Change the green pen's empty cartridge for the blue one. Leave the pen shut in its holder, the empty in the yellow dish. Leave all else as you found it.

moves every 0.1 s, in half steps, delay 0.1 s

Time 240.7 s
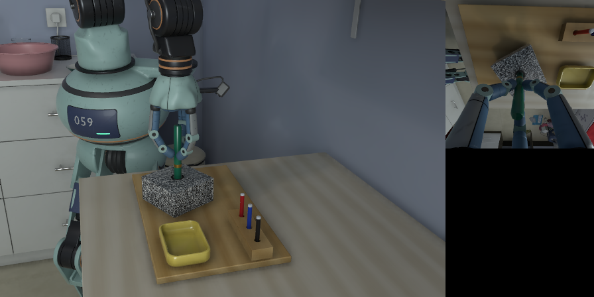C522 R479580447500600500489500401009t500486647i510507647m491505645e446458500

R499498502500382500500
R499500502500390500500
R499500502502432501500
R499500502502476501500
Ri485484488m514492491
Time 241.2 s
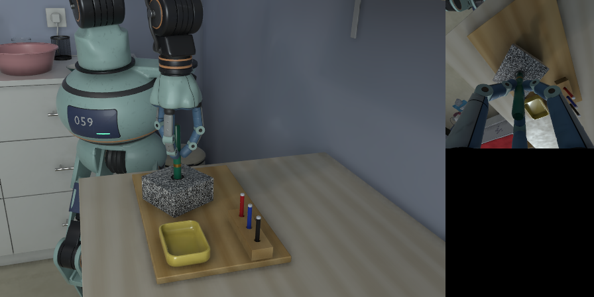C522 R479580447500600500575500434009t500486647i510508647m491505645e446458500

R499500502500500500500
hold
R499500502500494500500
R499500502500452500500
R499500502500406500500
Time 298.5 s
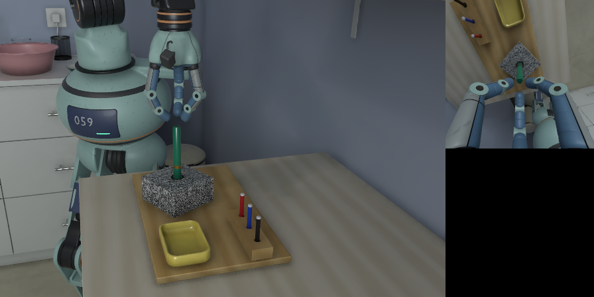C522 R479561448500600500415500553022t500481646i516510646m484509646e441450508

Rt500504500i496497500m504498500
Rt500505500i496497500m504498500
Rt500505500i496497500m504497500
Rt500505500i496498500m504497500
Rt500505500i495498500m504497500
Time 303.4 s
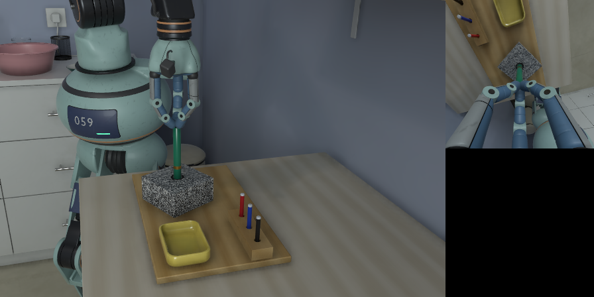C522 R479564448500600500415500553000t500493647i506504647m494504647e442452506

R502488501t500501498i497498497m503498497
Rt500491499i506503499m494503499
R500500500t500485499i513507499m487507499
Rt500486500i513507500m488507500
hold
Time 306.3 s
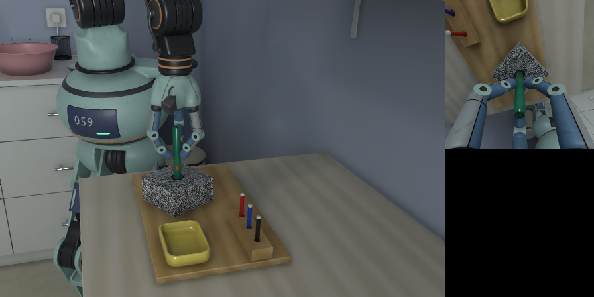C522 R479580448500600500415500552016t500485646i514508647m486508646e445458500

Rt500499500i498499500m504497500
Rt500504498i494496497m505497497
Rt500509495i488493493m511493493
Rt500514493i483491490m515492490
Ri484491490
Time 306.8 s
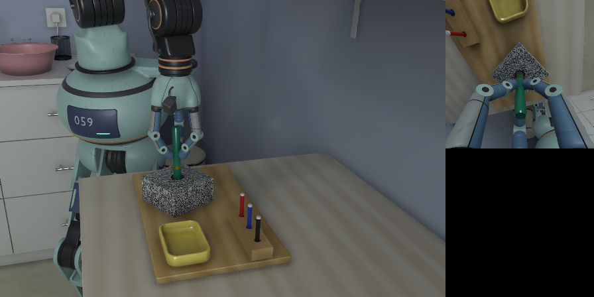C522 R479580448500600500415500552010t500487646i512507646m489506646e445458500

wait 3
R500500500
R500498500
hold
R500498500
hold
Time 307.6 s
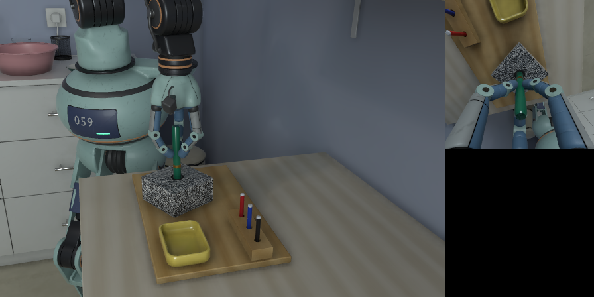C522 R479579448500600500415500552009t500488646i512507646m489506646e445458500

hold
hold
R500490500500484500500
R501482503500466500500
R501480503500446500500
R500482500500430500500
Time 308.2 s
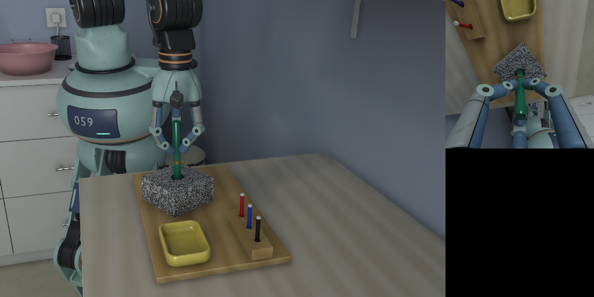C522 R480577448500600500407500536009t500488646i512507646m489506646e445457501

R500486500500418500500
R500490500500414500500
R500498500500424500500
R498506499500440500500
R498514499500466500500
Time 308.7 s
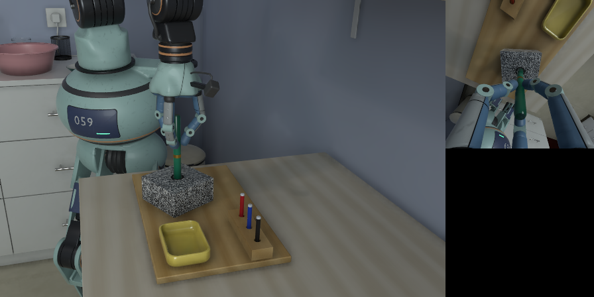C522 R479574448500600500406500465009t500488646i512507646m489506646e444455502

R500516500
R500516500
R500514500
R500512500i485490491m514491491
R500510500
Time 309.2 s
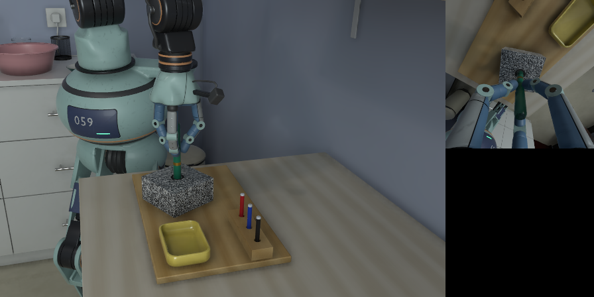C522 R479578448500600500410500457009t500488646i512507646m489506646e445457501

R500508500
R499506502
hold
hold
R500502500
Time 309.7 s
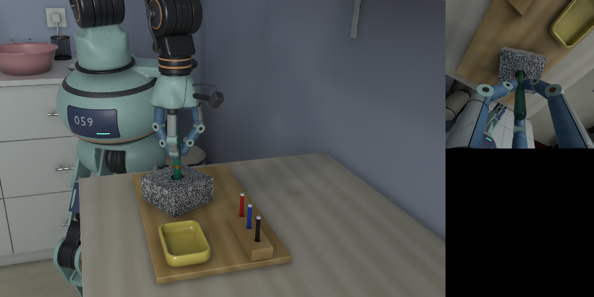C522 R479580448500600500410500457009t500488646i512506646m489506646e445458500

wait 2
Rt500506497i492495496m507495496
Rt500499500i499500500m501500500
Rt500498500i502501500m498501500
Rt500496500i504502500m497502500
R500498500500508500500t500492500i507504500m492505500
R500488500500520500500t500492500i507504500
R500474500500540500500i504503500
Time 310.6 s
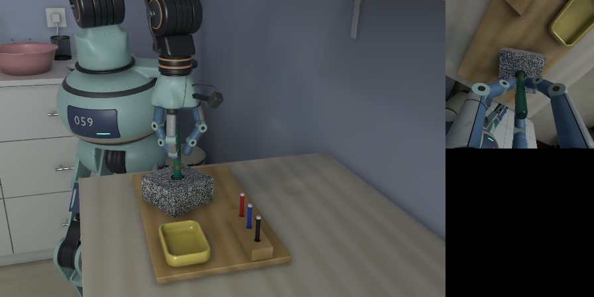C522 R479579448500600500408500461023t500480646i517509647m484509646e445458500

R501462498500560500500t500498500
R501450498500576500500
R500446500500582500500
R500446500502578501500
R500454500502568501500
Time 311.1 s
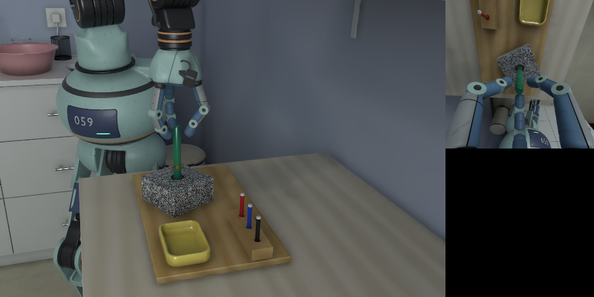C522 R479567448500600500403500523030t500477646i520511647m480511646e443453505

R501468498500548500500
R500482500500530500500t500505500i496498500m504498500
R500492500500514500500
Rt500505500i496498500m504498500
Rt500505500i496497500m504498500
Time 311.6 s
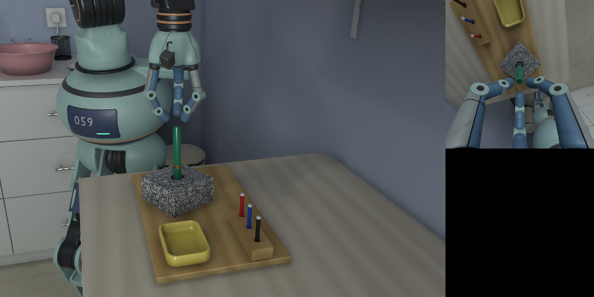C522 R479561448500600500415500553022t500481646i517510647m483510646e441450508

Rt500505500i496497500m504498500
Rt500505500i496497500m504497500
Rt500505500i495498500m504497500
Rt500505500i495498500m504497500
Rt500505500i495498500m504498500
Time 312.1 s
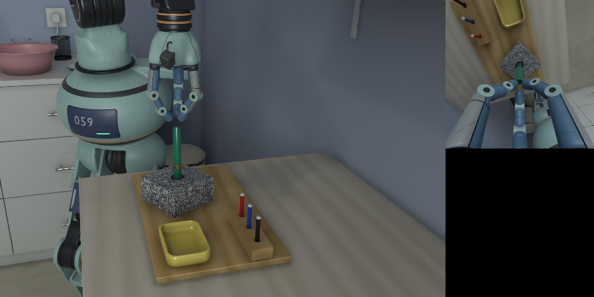C522 R479561448500600500415500553008t500489647i511506647m489506647e441450508

Rt500505500i495497500m505498500
Rt500505500i495497500m505497500
Rm505497500
Rt500504498i495496497m505497497
Rt500506497i493495496m506496496
hold
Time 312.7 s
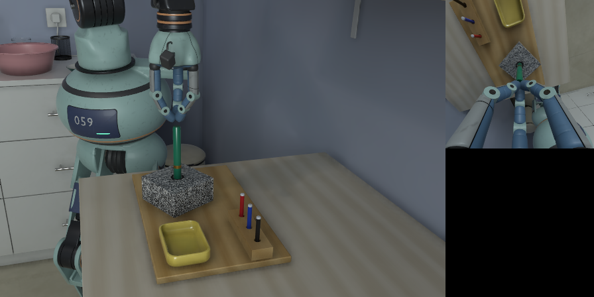C522 R479561448500600500415500553000t500494647i507504648m493504647e441450508

hold
R500506500i493496496m506496497
R500512500
R500514500
R500516500
R500516500
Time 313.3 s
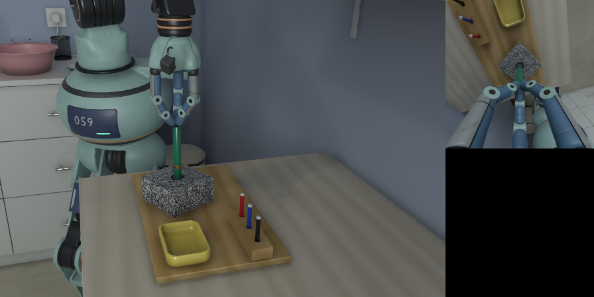C522 R479563448500600500415500553000t500494647i506504648m493504648e442451507

R500512500
R500512500t500508496i490494494m509494494
Rm509494495
hold
hold
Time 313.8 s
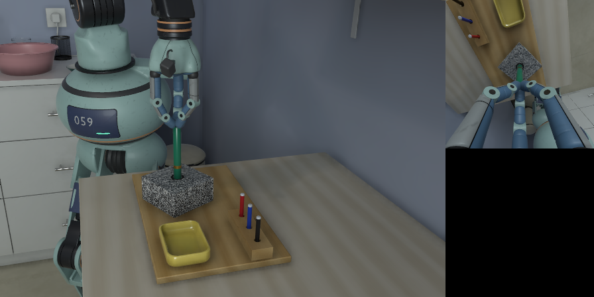C522 R479564447501600499415501553000t500494647i506504647m493504647e442451506

R499516502
R499520502
R499524502
R500526500
hold
hold
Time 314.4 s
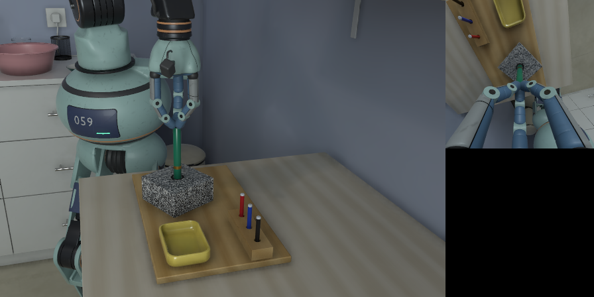C522 R479565447501600499415501553000t500494647i506504647m493504647e442452506

hold
R501528503
R501532503
R499536502
R499538502
R499540502
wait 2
R499532502
R499524502
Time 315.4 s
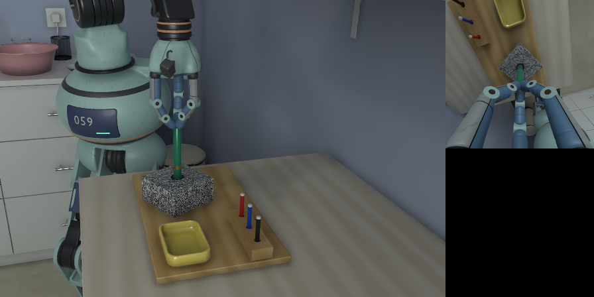C522 R479565447501600499415502553000t500494647i506505647m493505647e442452506

R500512500m509494495
R500498500
R500490500
R500486500i491494495
R500490500t500502498i496497497m503498497
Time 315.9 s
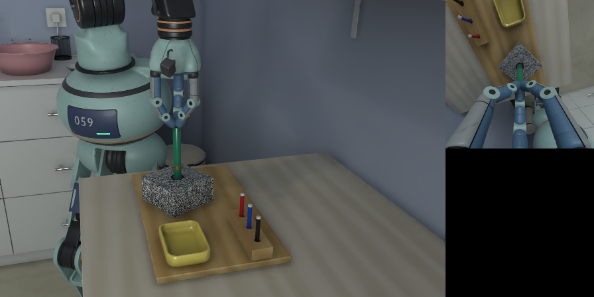C522 R479564447500600500415500553000t500494647i506504647m493504647e442451507

R500496500500498500500t500491500i506503499m494503499
Rt500484499i513507499m488507499
Rt500485500i513507500m488507500
hold
hold
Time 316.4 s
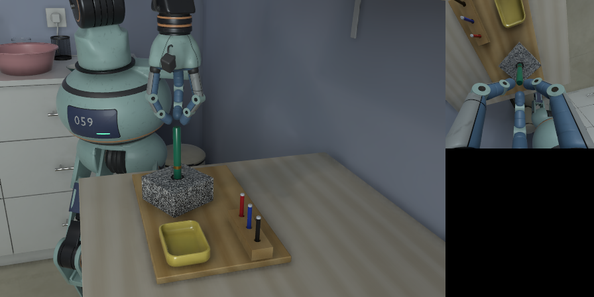C522 R479562447500600500415500552021t500480646i516510646m484509646e441451507

hold
hold
hold
R500510500
R500522500
R499538502
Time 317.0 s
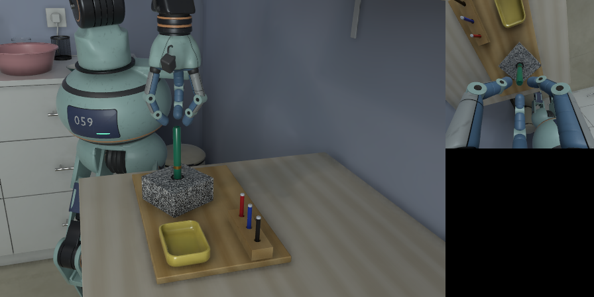C522 R479563447500600500415500552030t500477647i520512647m480512646e442451507

R499550502
R500556500
R502554501
R502542501
R500528500
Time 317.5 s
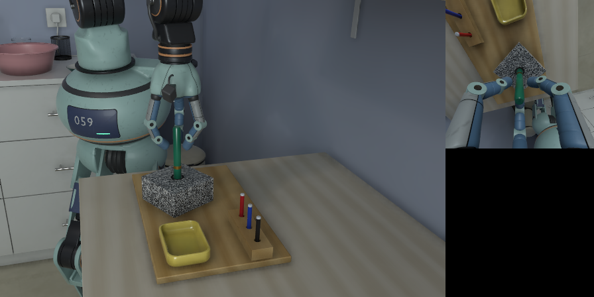C522 R479576448500600500415500552030t500477647i520512647m480512646e445456502

hold
R500504500
hold
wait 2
Rt500505500i495497500m504498500
hold
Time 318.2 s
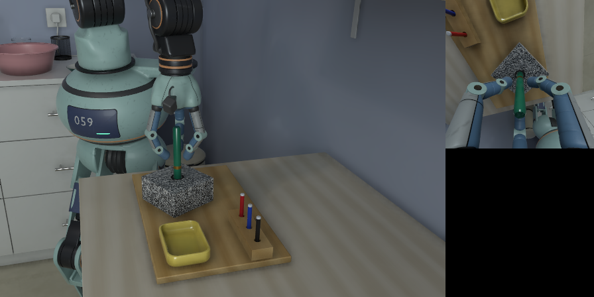C522 R480580447500600500415500552030t500477647i520512647m480512646e445458500

Rt500505500i495497500m504498500
Rt500505500i495497500m504497500
Rt500505500i495497500m504497500
Rt500505500i495497500m504497500
Rt500505500i495497500m504498500
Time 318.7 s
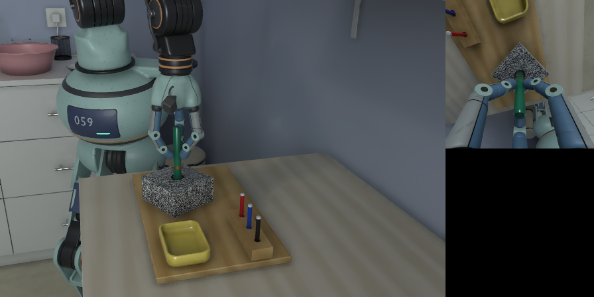C522 R480580447500600500415500552013t500486647i512507647m486508647e445458500

Rt500500499i499499499m502499500
R499502502t500504497i494496496m505497497
R499504502t500509495i488492492m510494493
R500504500t500514493i483490489m515491490
Rt500510496i488493493m510494494
R500502500m510495495
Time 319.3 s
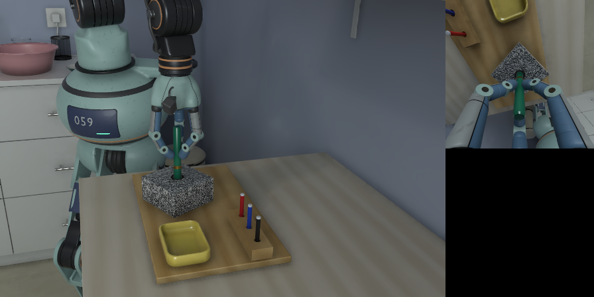C522 R479580448500600500415500552009t500487646i511506646m488506646e445458500

Ri487492493m511494494
Rt500511495i486491492m513493493
Rt500512494i484490491m514492492
Rt500513493i484490490m515492491
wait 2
R500502500502488501500
R500502500500476500500
R500502500500472500500
R499502502500472500500
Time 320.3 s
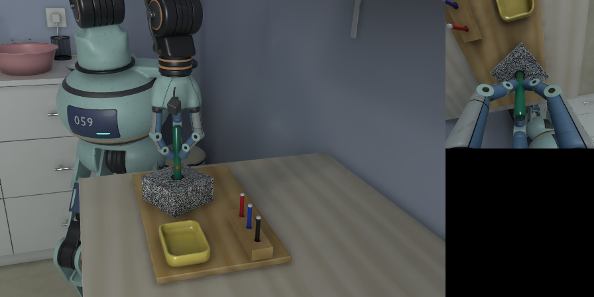C522 R479580447500600500409500542009t500488646i510507647m488506646e446458500

R500502500500472500500
R500502500500474500500
R500502500500484500500
R499502502500494500500
Ri485488490
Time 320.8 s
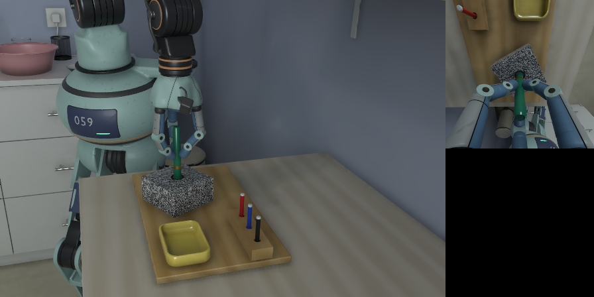C522 R479580447500600500403500523009t500488646i510507647m488506646e446458500

hold
R500502500
hold
R500502500500502500500t500515492i482487487m518491489
R500502500500518500500t500518490i478485484m522489486
